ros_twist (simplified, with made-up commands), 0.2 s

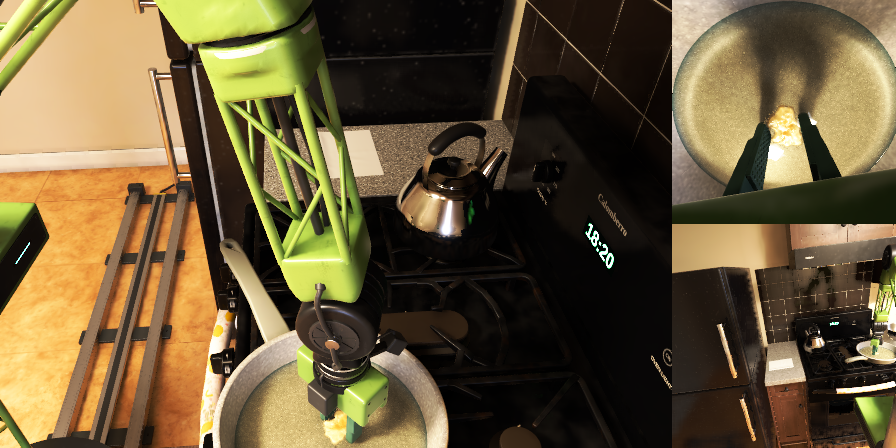R 712 -115 41, 0 0 -100, 76 -65 0, 36. Base. Camera 718 -534 745, -2 77 -64, 100 3 0

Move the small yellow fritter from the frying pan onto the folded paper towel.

twist: {linear: {x: -0.001, y: 0.002, z: 0.120}, angular: {x: 0.00, y: 0.00, z: 0.00}}
gripper: {position: 0.034}
cmd_vel: {linear: {x: 0.000, y: 0.000}, angular: {z: 0.00}}
